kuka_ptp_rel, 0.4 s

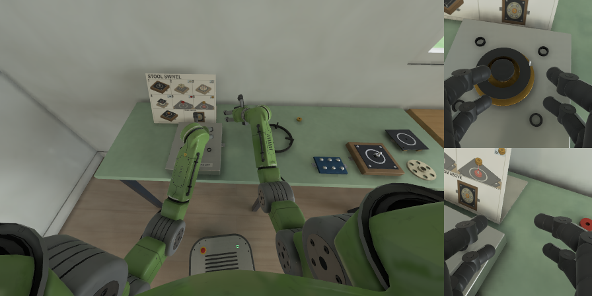R joints 0 3 49 62 40 -73 89, 731 -129 171, 77 29 -58, 35 -94 0, 48, tips 18 -39 147, 18 25 147, -18 36 147, -18 -35 146. L joints -23 -14 57 79 13 -97 139, 606 52 165, 70 1 -71, 1 -100 0, 57, tips 18 37 147, 18 -36 146, -18 -38 147, -18 37 147. Torso joints 734. Base. Camera 106 -8 721, 58 -6 -81, -10 -100 0

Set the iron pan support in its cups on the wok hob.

R: GRIP(28.7)
R: SET_thumb({thumb_x 0.0, thumb_y 10.8, thumb_z 0.0})
R: SET_middle({middle_x 0.0, middle_y -6.9, middle_z 0.0})
R: SET_ring({ring_x 0.0, ring_y 6.2, ring_z 0.0})
L: PTP_REL {A1 -1.83, A2 -0.03, A3 1.21, A4 -0.61, A5 -0.78, A6 -3.50, A7 4.62}
L: GRIP(57.3)
